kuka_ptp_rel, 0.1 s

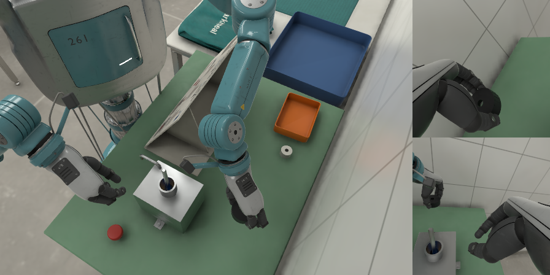R joints 43 24 -28 117 39 -91 54, 497 -94 254, 0 45 -89, 100 2 1, 4, tips 15 33 124, 16 59 125, 6 43 74. L joints 89 19 -101 68 54 -60 72, 638 124 146, 0 1 -100, -99 -14 0, 45, tips 17 -16 124, 20 -75 126, 4 -77 125. Torso joints 399. Base. Camera 798 -51 840, -46 24 -85, 48 88 -1

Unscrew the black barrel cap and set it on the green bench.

R: PTP_REL {A1 0.82, A2 -2.28, A3 -2.05, A4 -0.72, A5 -2.23, A6 -0.56, A7 1.63}
R: GRIP(8.0)
L: PTP_REL {A1 -2.84, A2 -0.50, A3 -0.04, A4 -2.86, A5 -0.58, A6 4.46, A7 -3.05}
L: GRIP(30.3)
